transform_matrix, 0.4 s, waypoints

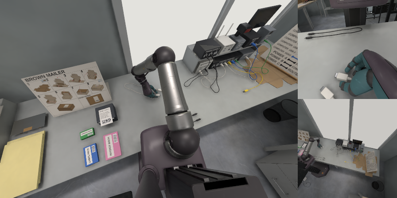R 449 37 18, -8 -67 -74, -99 11 1, 13, tips 15 27 125, 15 67 125, 7 43 74, -10 40 66, -22 39 60. Base. Head -6 61. Camera 8 147 750, 48 -5 -87, -11 -99 0
matrix: -0.075 -0.994 -0.075 0.449 -0.736 0.106 -0.668 0.037 0.673 0.005 -0.740 0.018; gripper: 0.013; thumb: 0.015 0.027 0.125; index: 0.015 0.067 0.125; middle: 0.007 0.043 0.074; ring: -0.010 0.040 0.066; little: -0.022 0.039 0.060
base: 0.000 0.000 0.000
head: -0.111 1.061

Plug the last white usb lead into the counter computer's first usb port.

matrix: -0.066 -0.996 -0.062 0.449 -0.737 0.090 -0.670 0.035 0.673 0.001 -0.740 0.014; gripper: 0.006; thumb: 0.015 0.033 0.125; index: 0.015 0.062 0.125
